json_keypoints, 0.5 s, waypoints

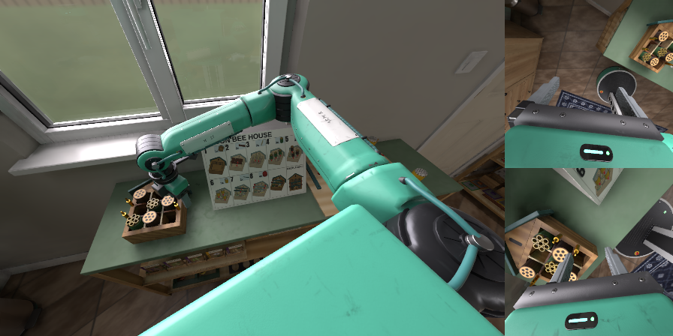R 503 32 165, 1 0 -100, -88 -48 -1, 62. L 492 506 443, 0 0 -100, 0 -100 0, 110. Base. Head -28 48. Camera 125 -35 653, 59 -32 -74, -48 -88 0
{"right": {"points": [502.3, 32.0, 284.9, 539.1, 52.1, 165.3, 467.5, 12.8, 164.6]}, "left": {"points": [491.8, 506.6, 562.5, 491.7, 441.4, 442.6, 491.6, 571.4, 442.4]}, "base": [0.0, 0.0, 0.000], "head": [-0.497, 0.835]}

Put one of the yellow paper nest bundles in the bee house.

{"right": {"points": [457.2, -167.0, 284.4, 493.1, -147.4, 164.4, 421.6, -186.6, 164.3]}, "left": {"points": [491.4, 506.7, 562.5, 491.3, 441.6, 442.6, 491.2, 571.6, 442.5]}, "base": [0.0, 0.3, 0.000]}
